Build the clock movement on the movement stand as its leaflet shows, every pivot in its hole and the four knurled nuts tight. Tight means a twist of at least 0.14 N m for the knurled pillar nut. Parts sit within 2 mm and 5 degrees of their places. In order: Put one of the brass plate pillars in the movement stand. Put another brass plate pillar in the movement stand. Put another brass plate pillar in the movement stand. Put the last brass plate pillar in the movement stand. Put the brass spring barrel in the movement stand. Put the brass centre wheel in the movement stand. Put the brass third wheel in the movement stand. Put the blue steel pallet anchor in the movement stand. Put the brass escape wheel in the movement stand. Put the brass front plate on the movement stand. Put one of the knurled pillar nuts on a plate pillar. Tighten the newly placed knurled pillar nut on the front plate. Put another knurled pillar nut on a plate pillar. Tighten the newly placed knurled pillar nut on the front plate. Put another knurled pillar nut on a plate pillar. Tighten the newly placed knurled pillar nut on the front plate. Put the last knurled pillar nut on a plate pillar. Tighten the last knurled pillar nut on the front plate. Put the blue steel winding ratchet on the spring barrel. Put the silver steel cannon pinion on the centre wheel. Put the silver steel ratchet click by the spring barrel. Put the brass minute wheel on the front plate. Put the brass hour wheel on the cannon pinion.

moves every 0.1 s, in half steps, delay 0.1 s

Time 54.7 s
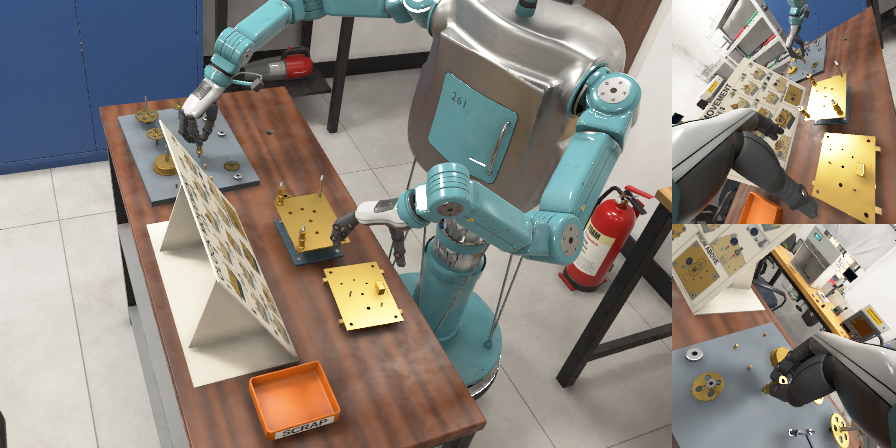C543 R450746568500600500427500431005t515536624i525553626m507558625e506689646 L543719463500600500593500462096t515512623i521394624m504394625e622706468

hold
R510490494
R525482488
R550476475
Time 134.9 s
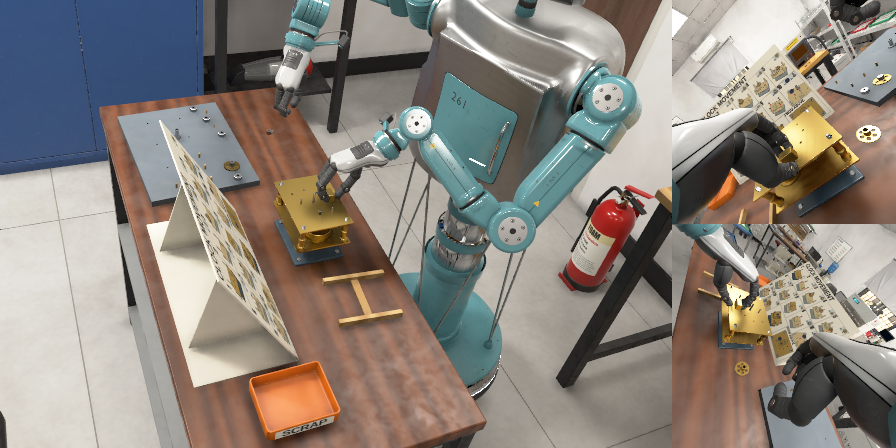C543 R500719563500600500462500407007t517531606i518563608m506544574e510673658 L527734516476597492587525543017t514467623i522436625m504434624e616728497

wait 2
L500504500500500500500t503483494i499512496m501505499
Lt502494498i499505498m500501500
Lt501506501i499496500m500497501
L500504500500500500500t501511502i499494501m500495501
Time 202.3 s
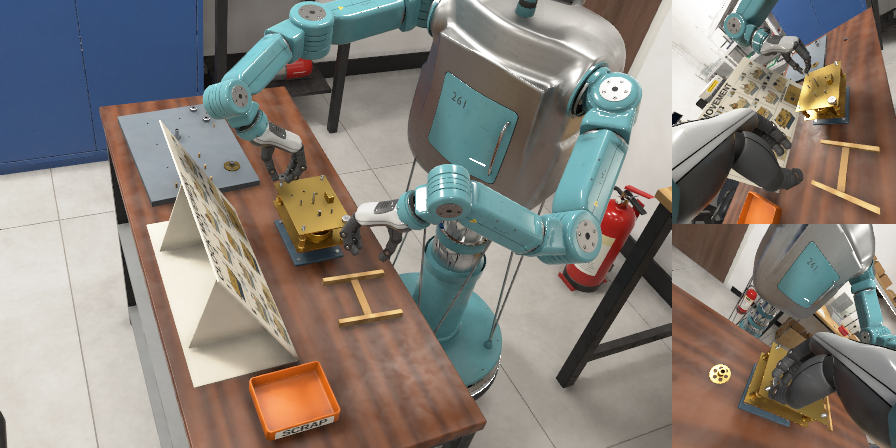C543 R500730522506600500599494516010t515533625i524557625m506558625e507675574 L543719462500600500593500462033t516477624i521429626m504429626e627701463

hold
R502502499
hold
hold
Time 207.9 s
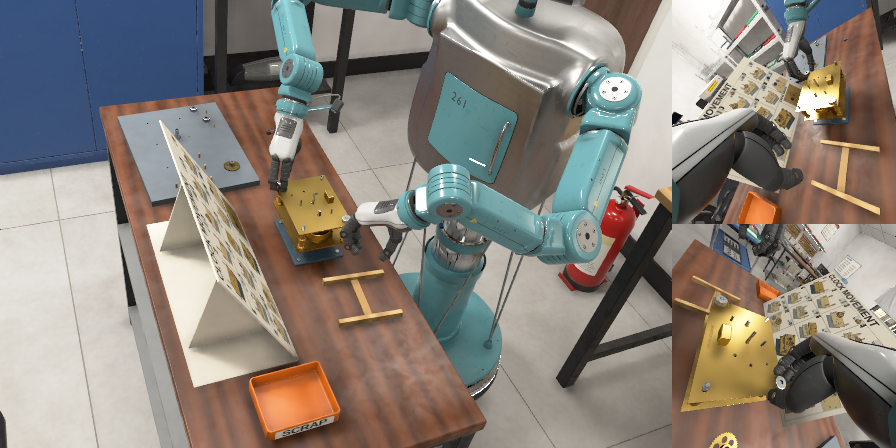C543 R500734523499600496486496401021t515529624i524564625m506565625e496666618 L543719462500600500593500463033t516477624i521429626m504429626e627701463

R495498498498438501500
R497500497500436500500e499536492
R499500498500434500500e500562485
R500500500500428500500
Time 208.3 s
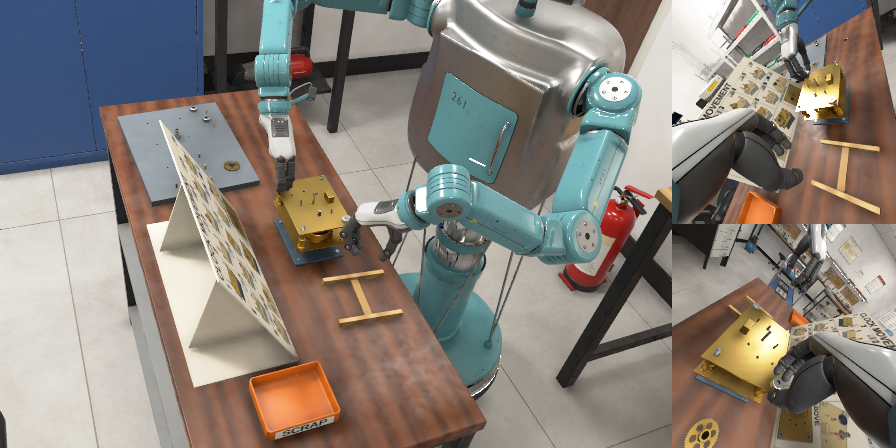C543 R500734522502600496538495407021t515529624i524564625m506565625e496673616 L543719462500600500593500462033t516477624i521429626m504429626e627701463

R498500501500418500500
R499500498500406500500
R500500496500402500500
R501500497500402500500
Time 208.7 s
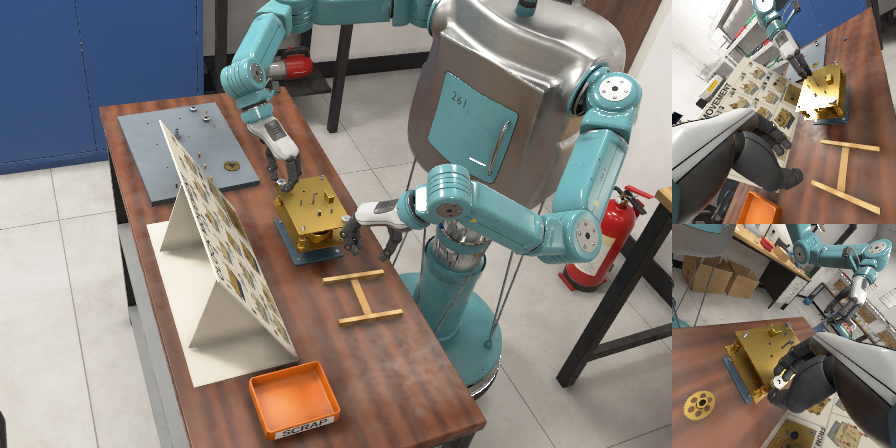C543 R500734522504600497582495444021t515529624i524564625m506565625e498679601 L543719462500600500593500463033t516477624i521429626m504429626e627701463

R499502498500402500500
R499502498501408502500t500503500i500496500m500497500e543486379
R501498497502426504500t500504500i500495500m500495500
R499496498502448504500i500494500
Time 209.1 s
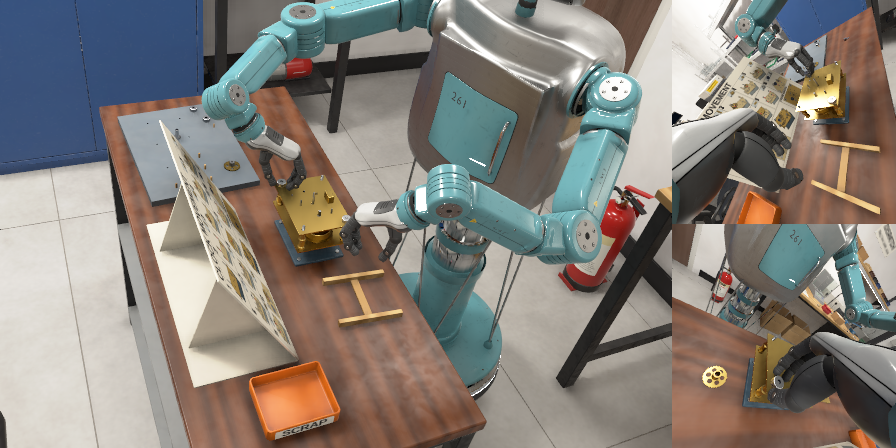C543 R500734522506600499600494504016t515531624i524561626m506563625e506678578 L543719462500600500593500463033t516477624i521429626m504429626e627701463

R498500501503472503500t500499500i500495500m500495500
Rt500501500i499498500m500499500
Rt501509498i498496498m500498499
Rt502514496i498494497m500496497
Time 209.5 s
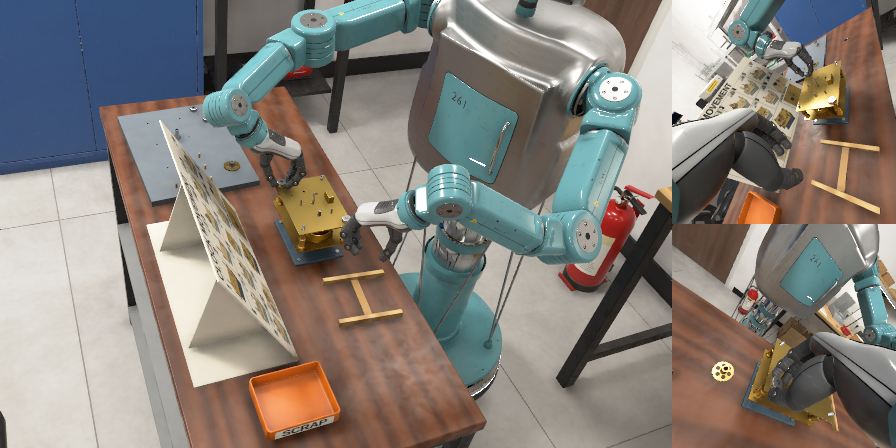C543 R500734522505600501598494516012t515533624i524560626m506559625e509678572 L543719462500600500593500462033t516477624i521429626m504429626e627701463

Rt501511497m500496498
Rt502511497i499491497m499495498
R498498501500514500500
R497498503498534501500
R496500506498560501500
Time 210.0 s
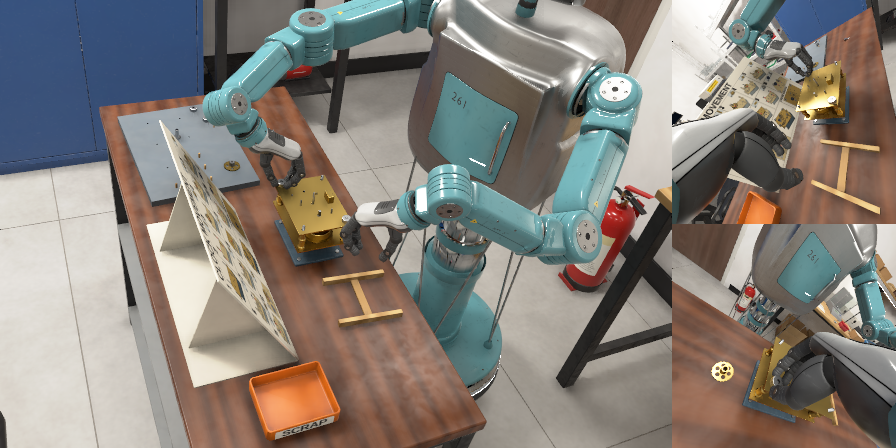C543 R500734522505600500600495500009t514534624i525560625m506557624e506678577 L543719462500600501593500462033t516477624i521429626m504429626e627701463

R498500505500582500500t502513496i498490497e452500610
R498500505500596500500t503514495i497489496m500495498
R500500504499600498500t504515495i497488496
R500500504499600498500e481488612
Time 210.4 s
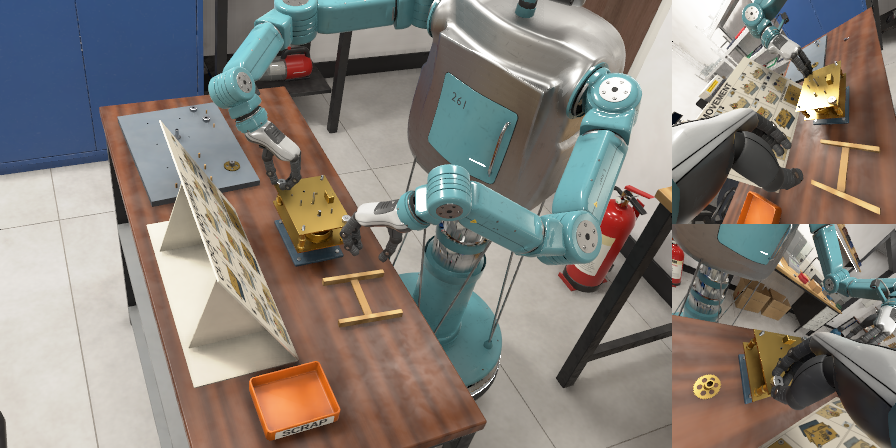C543 R499734522503600498583496444008t513535623i524560626m506557624e497679600 L543719462500600501593500462033t516477624i521429626m504429626e627701463

R502500504499598498500i497487496m500494498
R502500504497590499500t505515495
R502500504497578499500e497460551
R501500502500570500500
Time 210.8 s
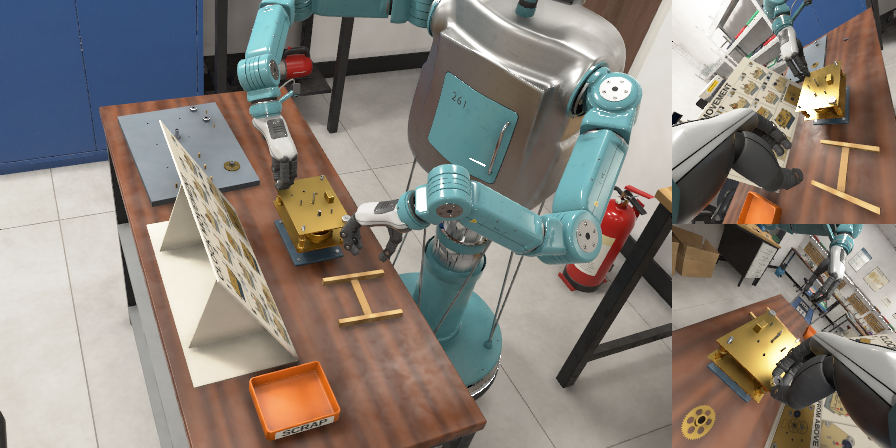C543 R499734523501600496526496404008t514535624i524560626m506556624e496672616 L543719462500600501593500462033t516477624i521429626m504429626e627701463

R503500501500566500500
R505500502499564498500e502492514
R505502502499562498500e501524513
R504502500500572500500e500542500
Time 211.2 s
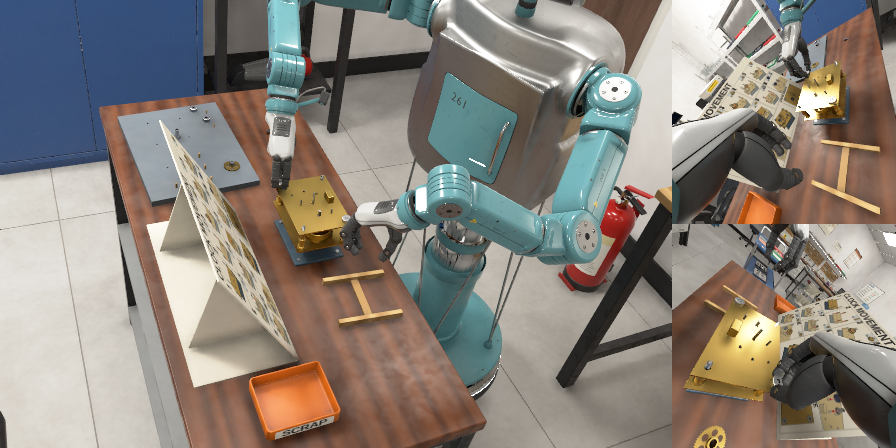C543 R500734523499600496486496401008t514535624i524560626m505556624e496670619 L543719462500600500593500462033t516477624i521429626m504429626e627701463

R504502500500588500500
R504500498498596501500
R503500497498598501500
R503500497500584500500
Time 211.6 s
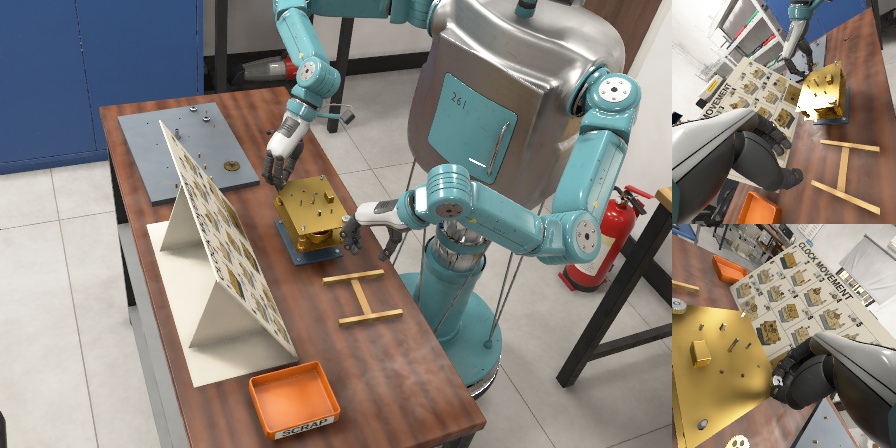C543 R500734523497600496428495431008t514535624i524559626m505556624e496677611 L543719462500600500593500462033t516477624i521429626m504429626e627701463

R503500497501564502500t504515495m500497498e507508437
R503500497501538502500t502507498i499495498m500499499
R501500497500516500500t501500500i500501500m500501500
R501500497502504499500t501499500i500502500m500501500
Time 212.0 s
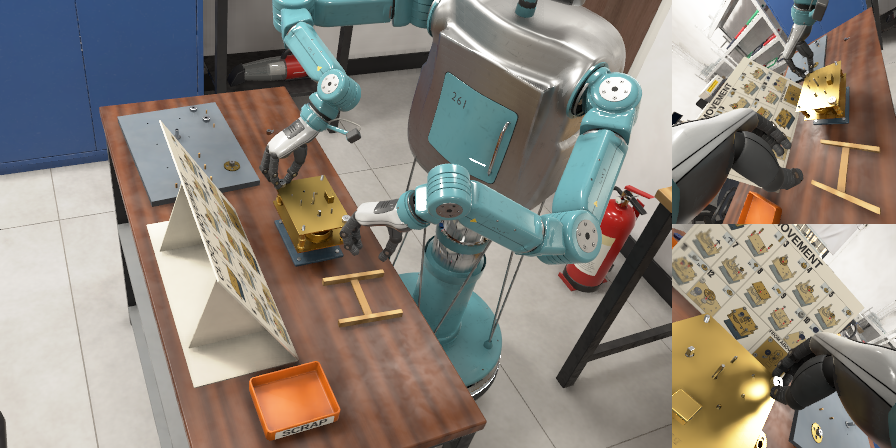C543 R500734523495600497410494457010t513533624i524560626m505557624e497678603 L543719462500600500593500462033t516477624i521429626m504429626e627701463

Rt501499500i500502500m500501500
Rt501499500i500502500m500502500
Rt501497500i500504500m500504500
Rt501496500m500505500
